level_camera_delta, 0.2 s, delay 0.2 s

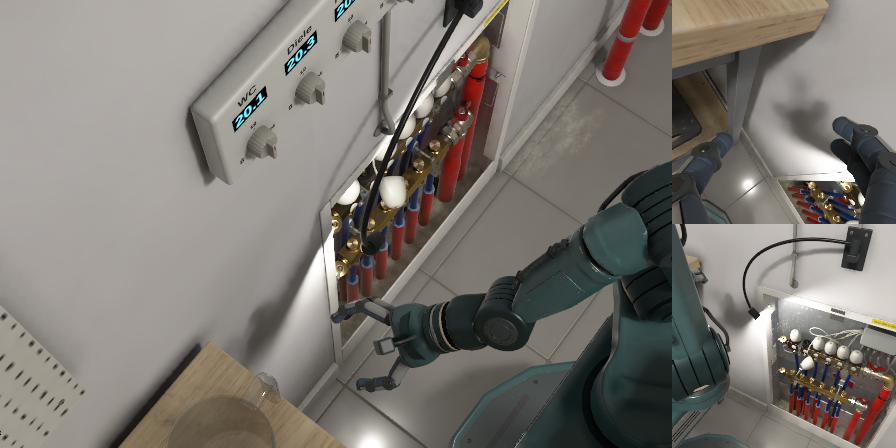R -12 1317 373, -78 63 0, -28 -35 89, 74, tips 0 -46 122, 10 43 123, -10 43 123. Camera 2206, -2 92 38, 100 3 0

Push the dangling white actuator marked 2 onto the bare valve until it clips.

R516576540544483476487t500503500i500497500m500497500
